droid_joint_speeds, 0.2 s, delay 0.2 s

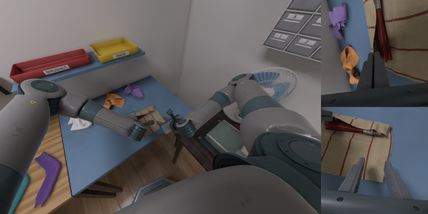R joints 71 50 -119 143 -1 -81 100, 491 -190 48, 71 15 -69, 21 -98 0, 45. L joints 88 1 -129 116 27 -91 50, 587 -20 48, 79 2 -62, -61 -9 -79, 2. Torso joints 709. Base. Head -23 49. Camera 127 -32 650, 60 -25 -76, -38 -92 0

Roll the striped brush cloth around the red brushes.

[0.00, 0.01, 0.00, 0.00, 0.00, 0.01, 0.00, 0.65, -0.15, -0.22, -0.01, -0.18, 0.06, -0.45, 0.15, 1.00, -0.001, 0.000, 0.000, 0.00, 0.00, 0.00]
